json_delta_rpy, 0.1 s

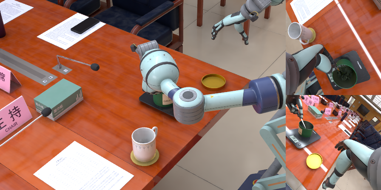R 465 -73 965, -1 0 -100, 97 26 -1, 96, tips 15 -21 117, 21 115 119, 4 116 120, -13 115 117. L 583 268 885, 4 -69 -73, 12 -72 69, 0, tips 17 -41 124, 17 -53 125, 7 -45 63, -10 -44 56. Camera -331 1417 2041, 51 -59 -63, -78 -62 -5

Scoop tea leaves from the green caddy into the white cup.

{"left": {"position": {"x": 0.6, "y": 5.3, "z": 0.5}, "rotation": {"roll": -3.2, "pitch": 0.2, "yaw": 0.0}}}
